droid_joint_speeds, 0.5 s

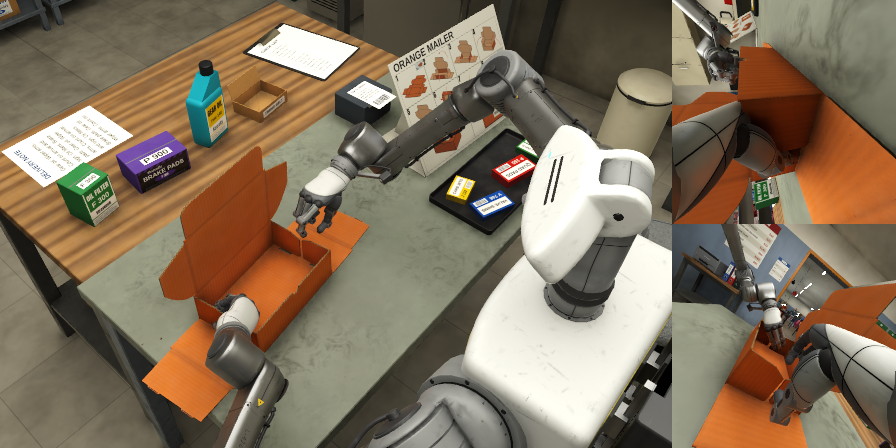R joints 75 56 -114 82 18 48 49, 621 -142 76, -2 49 -87, 1 87 49, 28, tips 15 20 122, 17 81 123, 7 47 81, -11 43 71. L joints 29 46 -59 114 6 -38 -12, 627 125 27, 76 11 -64, -15 99 0, 0, tips 17 -42 133, 25 -55 136, 5 -55 134, -12 -54 131. Torso joints 714. Base. Camera -33 510 1087, 46 -51 -73, -75 -66 -1

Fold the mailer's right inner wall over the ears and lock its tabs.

[0.39, 0.21, -0.37, 0.21, -0.07, -0.49, 0.38, 0.73, 0.000, 0.000, 0.000, 0.000, 0.000, 0.000, 0.000, 0.000, 0.000, 0.000, 0.000, 0.000, 0.01, 0.01, 0.00, 0.02, 0.01, -0.01, 0.00, 1.00, 0.000, 0.000, 0.000, 0.000, 0.000, 0.000, 0.000, 0.000, 0.000, 0.000, 0.000, 0.000, -0.007, 0.000, 0.000, 0.000]
